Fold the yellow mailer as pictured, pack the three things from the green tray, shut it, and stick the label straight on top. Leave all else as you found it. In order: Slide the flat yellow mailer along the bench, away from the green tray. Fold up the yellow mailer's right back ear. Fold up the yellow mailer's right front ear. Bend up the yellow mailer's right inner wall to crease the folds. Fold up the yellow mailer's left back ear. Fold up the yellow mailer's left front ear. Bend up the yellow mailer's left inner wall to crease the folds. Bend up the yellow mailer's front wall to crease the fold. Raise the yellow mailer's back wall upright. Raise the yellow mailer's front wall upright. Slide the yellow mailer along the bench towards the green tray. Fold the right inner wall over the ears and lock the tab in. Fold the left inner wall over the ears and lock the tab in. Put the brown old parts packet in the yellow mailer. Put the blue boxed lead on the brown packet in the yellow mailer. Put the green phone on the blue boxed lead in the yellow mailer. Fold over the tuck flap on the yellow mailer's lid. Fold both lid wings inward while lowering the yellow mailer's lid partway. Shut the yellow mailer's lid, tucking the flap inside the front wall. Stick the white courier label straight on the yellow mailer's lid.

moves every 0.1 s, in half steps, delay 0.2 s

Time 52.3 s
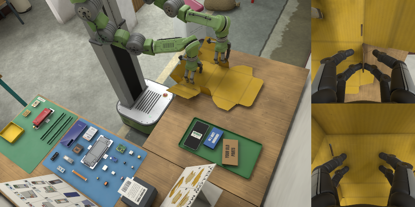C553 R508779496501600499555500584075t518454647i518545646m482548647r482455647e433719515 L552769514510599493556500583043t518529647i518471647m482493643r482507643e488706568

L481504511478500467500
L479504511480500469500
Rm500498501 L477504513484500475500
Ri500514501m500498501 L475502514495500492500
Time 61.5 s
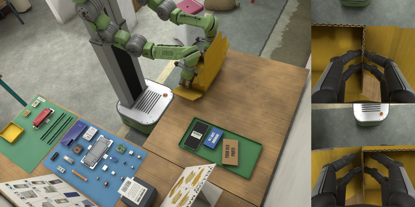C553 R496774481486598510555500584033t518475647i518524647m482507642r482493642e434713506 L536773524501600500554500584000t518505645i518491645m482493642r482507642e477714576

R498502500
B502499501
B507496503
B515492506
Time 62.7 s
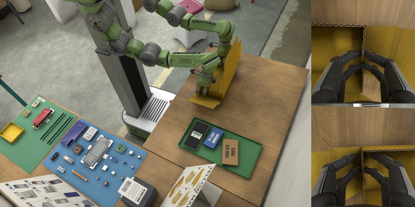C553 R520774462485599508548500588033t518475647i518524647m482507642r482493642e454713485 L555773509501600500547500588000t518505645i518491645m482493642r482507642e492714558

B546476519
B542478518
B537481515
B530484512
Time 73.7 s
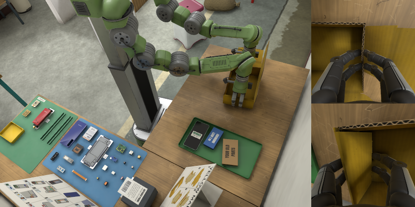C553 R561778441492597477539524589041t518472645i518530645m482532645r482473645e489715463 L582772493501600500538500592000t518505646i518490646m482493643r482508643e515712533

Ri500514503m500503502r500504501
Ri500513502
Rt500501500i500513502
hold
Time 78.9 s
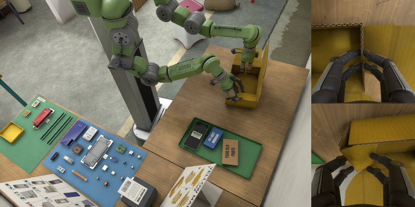C553 R561763443559577477538499592045t518462647i518524645m482515644r482469646e451730466 L581772493501600500538500592000t518504646i518490646m482493642r482508643e515712533

R490512493493500480500t500514497i500480495m500493497r500509498
Rt500514497i500478494m500493498r500508498
Rt500515497i500477493m500493498r500508498
Rt500516496i500475492m500493498r500507498
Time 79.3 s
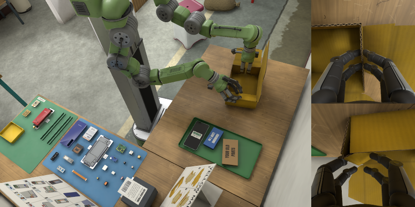C553 R559763442574561471538498593040t518466646i518523646m482507642r482478644e438734468 L581772493501600500538500592000t518504646i518490646m482493642r482508643e515712533

Rt500517496i500474491m500494498r500506498
hold
Rt500518495i500472489m500496498r500504498
Rt500519495i500471489m500496498r500505499
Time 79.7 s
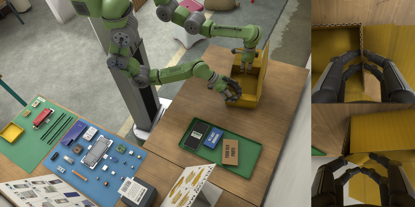C553 R560763442574561471538498592037t518468646i518521646m482500640r482486642e437734468 L582772493501600500538500592000t518504646i518490646m482493642r482508643e515712533

R496510498498498504500t500518495i500473489m500497498r500504499
R496504500498492506500t500513498i500485495m500508503r500498502
R498500504497488508500t500506499i500501499m500522506r500489503
R501494508500492506500t500494502i500521505m500528507r500485504
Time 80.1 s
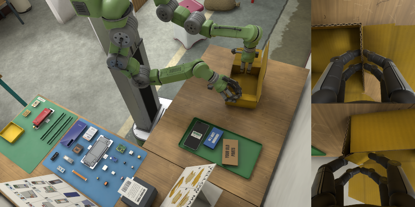C553 R559763442574562473535499594014t519477645i518508642m482501640r482486642e437734468 L582772493501600500538500592000t518504646i518490646m482493642r482508643e515712533

R501496510t500494501i500523504
R501502508t500496501i500518502m500512502
R500506504i500510501
R498508502i500501500
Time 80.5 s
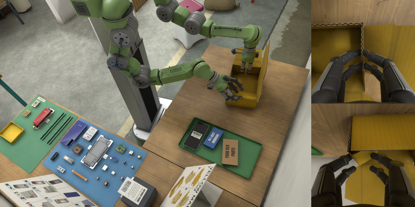C553 R560763443573564475532500595042t519470646i518528647m482526647r482473646e438734467 L582772493501600500538500592000t519504646i518490646m482493642r482508643e515712533

R498510502t499500500i500499500m500499500
R498510500t500504499i500493498m500493498r500505499
R498506500t500509498i500488498m500488497r500511498
Rt500511498i500486497m500487497r500513497
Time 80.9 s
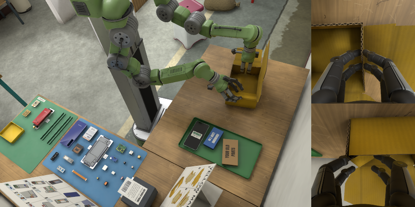C553 R560765444573564475532500595048t518468647i518533647m482528647r482472646e438734467 L582772493501600500538500592000t519504646i518490646m482493642r482508643e515712533

Rt500507499i500493499m500494499r500507499
Rt500506499m500497500
Rt500504500i500501501m500501501r500499501
Rt500508498i500496499m500496499r500505499
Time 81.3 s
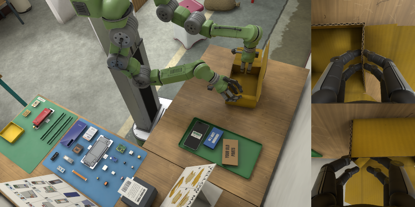C553 R560765444573564475532500595032t518474646i518523645m482516644r482482644e438734467 L582772493501600500538500592000t519504646i518490646m482493642r482508643e515712533

R498500500t500517494i500482494m500483493r500517493
R498500498t500526489i500469486m500472485r500529485
R498500498t500523490i500472487m500476486r500526486
R498498498t500522491i500477490m500479489r500523488
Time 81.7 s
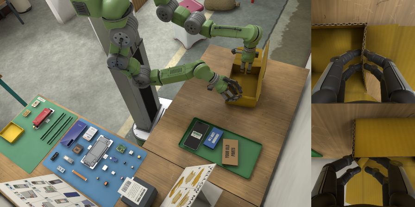C553 R560765443573564475532500595017t518482644i518516643m482506641r482491642e438734467 L582772493501600500538500592000t518504646i518490646m482493642r482508643e515712533

R496496498500502498500i500482492m500478489r500523488
R496496498i500481492r500524488
R498498498t500519491i500478490m500476487r500525486
R498498496t500520490i500477488m500475485r500526485
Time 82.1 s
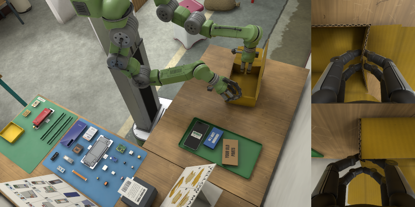C553 R559765442573564475533500594003t518489643i518509642m482504641r482494642e437734467 L582772493501600500538500592000t518504646i518490646m482493642r482508643e515712533

R498496496i500476488m500474485
R496496496t500521489i500476487m500474484r500527483
R496498496500502498500
hold
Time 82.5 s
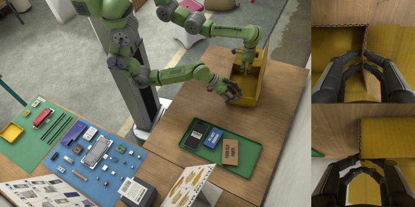C553 R559765441573564475533500594003t518489644i518508643m482504642r482494643e437734467 L582772493501600500538500592000t518504646i518490646m482493642r482508643e515712533

R498498498
hold
hold
R498498502
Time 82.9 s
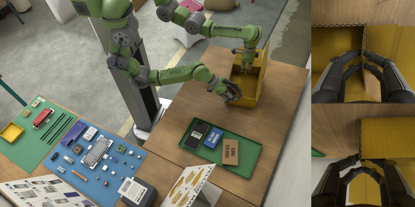C553 R559765440573563474533500594002t518490644i518508643m482504642r482495643e437734468 L582772493501600500538500592000t518504646i518490646m482493642r482508643e515712533

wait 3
Rt500499504i500493501m500508503r500506498
Rt501502504m500512504
Rt501504503
Rt501505501i500493500m500511502
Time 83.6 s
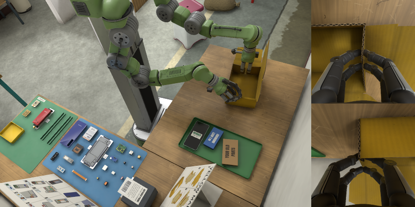C553 R559765441573563474533500594005t518487647i518508645m482508644r482495643e437734468 L582772493501600500538500592000t518504646i518490646m482493642r482508643e515712533

Rt501506498i500492499m500507501
Rt500508494i500490497
Rt500505494i500489494
hold
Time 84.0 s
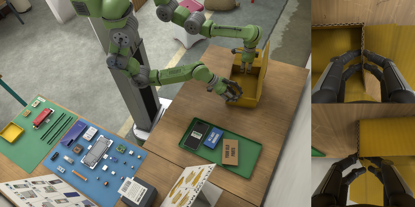C553 R559765441573563474534500594005t519487650i518508648m482520647r482500641e437734468 L582772493501600500538500592000t518504646i518490646m482493642r482508643e515712533

hold
hold
hold
hold
hold
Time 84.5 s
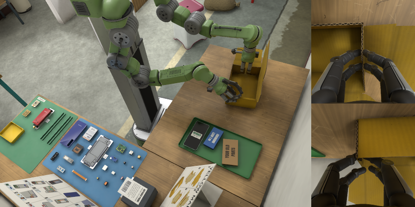C553 R559765441573563474534500594004t519485647i518506646m482521647r482500641e437734468 L582772493501600500538500592000t518504646i518490646m482493642r482508643e515712533

hold
R498498500
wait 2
R498502500
R498506500
R496510500
R496512500
R496514498
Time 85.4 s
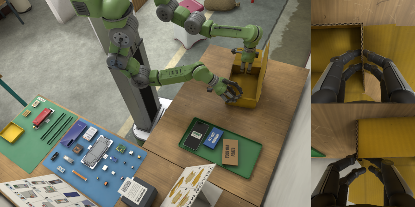C553 R559765440573563474534499594004t519485647i518506645m482521647r482500641e437734468 L582772493501600500538500592000t518504646i518490646m482493642r482508643e515712533

R498516498
R496518500t500504500i500501500
R496520500t500507501
Rt499510500i500499499
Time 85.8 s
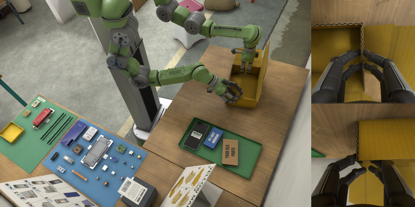C553 R559766440574562474534499594004t519486646i518506645m482521647r482501640e437735468 L581772493501600500538500592000t518504646i518490646m482493642r482508643e515712533

Rt499512499i500496499r500497502
R496516502t499512496i500493498r500494504
Rt500511494i500490497r500491505
hold
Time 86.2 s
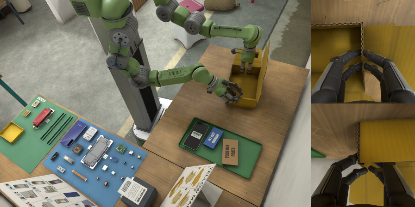C553 R559767440574562474534500594005t518488649i518509646m482521647r482504638e436735468 L581772493501600500538500592000t518504646i518490646m482493642r482508643e515712533

hold
hold
R496518502
R498522502
R498524502
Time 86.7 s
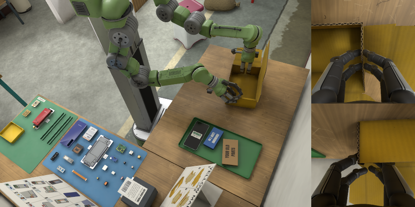C553 R559767440574562474534500594004t518488648i518509647m482521647r482503638e436735468 L581772493501600500538500592000t518504646i518490646m482493642r482508643e515712533

R496526502t501501498i500495498r500495504
Rt501501497i500493497r500493505
R496526502t502503496i500491496
Rt501505496i500489495r500492505
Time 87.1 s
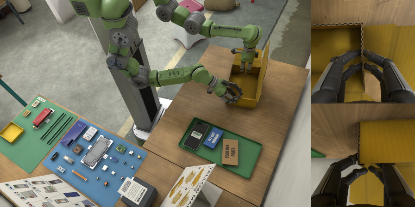C553 R559767440575561474534499594005t518488648i518509646m482521647r482503638e436735468 L581772493501600500538500592000t518504646i518490646m482493642r482508643e515712533

Rt501507496i500488494r500492505
Rt499510498i500487494
hold
Rt499507500i500492495r500498503
R496526502t499516497i500488494
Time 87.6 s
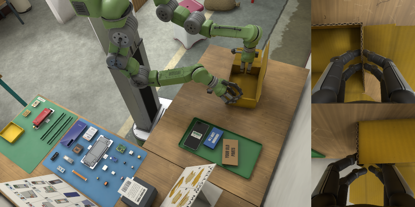C553 R559767440575561474534499594004t519487646i518508646m482521647r482503638e436735468 L581772493501600500538500592000t518504646i518490646m482493642r482508643e515712533

Rr500498503
Rt499519493
Rt499523489r500496504
Rt499526485r500494505
Rt500527484r500491506
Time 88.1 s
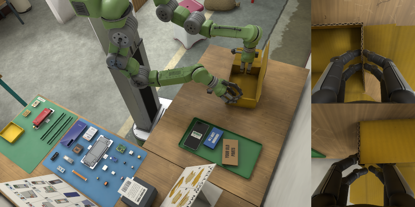C553 R559767440574561474534499594004t518490648i518510646m482521647r482505637e436735468 L581772493501600500538500592000t518504646i518490646m482493642r482508643e515712533

hold
hold
hold
Rt500488499
Rt500492497r500487507
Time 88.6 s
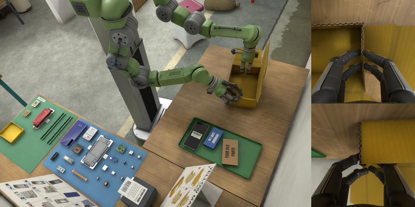C553 R559767439574561474534500594003t518491647i518511646m482521647r482506637e436735468 L581772493501600500538500592000t518504646i518490646m482493642r482508643e515712533

Rt500492497r500487507
Rt500488498r500488506
Rt500490502r500491506
Rt500494503r500494505
